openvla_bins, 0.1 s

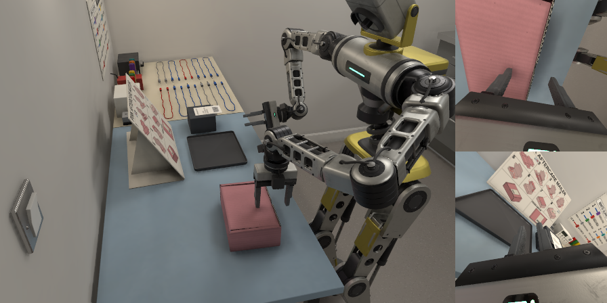R 76 -123 1501, -98 18 -8, -18 -98 -2, 23. L 128 144 1100, -2 85 52, 99 -5 12, 76. Base. Camera 789, -3 -85 -52

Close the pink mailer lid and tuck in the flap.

126 119 144 144 124 128 53 120 121 123 128 129 127 141 128 128 128
